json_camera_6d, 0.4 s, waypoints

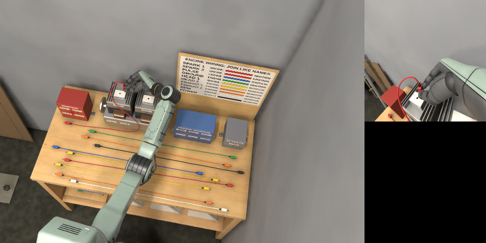R -259 -163 1688, -82 30 49, -9 -91 41, 2, tips 21 41 149, 22 69 150, 8 55 75, -14 52 67. Base. Camera 1746, 6 -44 -90
{"arm": {"position": [-0.259, -0.163, 1.688], "rotation": [-0.565, -0.297, -0.769, -0.086, -0.907, 0.413], "gripper": 0.002, "thumb": [0.021, 0.041, 0.149], "index": [0.022, 0.069, 0.150], "middle": [0.008, 0.055, 0.075], "ring": [-0.014, 0.052, 0.067]}, "base": [0.000, 0.000, 0.000]}

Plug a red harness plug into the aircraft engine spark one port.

{"arm": {"position": [-0.258, -0.163, 1.688], "rotation": [-0.566, -0.297, -0.769, -0.086, -0.906, 0.413], "gripper": 0.000, "thumb": [0.024, 0.064, 0.141], "index": [0.024, 0.050, 0.143], "middle": [0.008, 0.055, 0.075], "ring": [-0.014, 0.052, 0.067]}, "base": [0.000, 0.000, 0.000]}
